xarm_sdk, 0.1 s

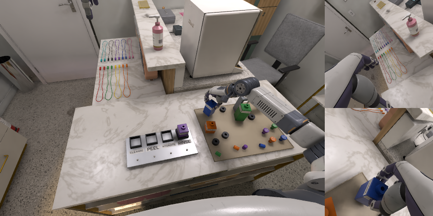R 568 -382 99, 0 0 -100, 91 41 0, 40, tips 15 19 124, 23 74 125, 6 74 125, -10 41 62, -21 40 56. L 620 80 560, 0 0 -100, -100 0 0, 96, tips 15 12 123, 21 -106 124, 4 -106 125, -13 -107 122, -28 -104 102. Base. Camera 125 -16 688, 62 -13 -77, -20 -98 0
right.set_servo_cartesian([568.4, -381.7, 99.1, -179.9, 0.2, 114.1])
right.set_gripper_position(354)
right.move_thumb(15.4, 18.7, 124.2)
right.move_index(23.4, 73.6, 125.3)
right.move_middle(6.4, 73.7, 125.0)
right.move_ring(-9.9, 40.5, 61.8)
right.move_little(-21.0, 40.2, 56.1)
left.set_servo_cartesian([620.1, 80.3, 559.6, 180.0, 0.0, -90.0])
left.set_gripper_position(850)
left.move_thumb(15.1, 12.0, 123.1)
left.move_index(21.1, -105.7, 124.2)
left.move_middle(4.0, -106.2, 125.3)
left.move_ring(-12.5, -106.9, 121.5)
left.move_little(-28.1, -104.4, 102.2)
base.move(0.0, 0.0, 0.0)

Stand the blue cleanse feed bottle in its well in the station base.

right.set_servo_cartesian([564.9, -366.4, 136.8, -179.8, 0.2, 120.2])
right.set_gripper_position(224)
right.move_thumb(17.1, 38.1, 119.9)
right.move_index(22.4, 62.7, 123.3)
right.move_middle(6.2, 62.8, 122.2)
right.move_ring(-9.9, 40.5, 60.0)
right.move_little(-20.5, 39.8, 54.7)
left.set_servo_cartesian([619.7, 80.5, 559.8, 180.0, 0.0, -90.0])
base.move(0.0, -0.1, 0.0)
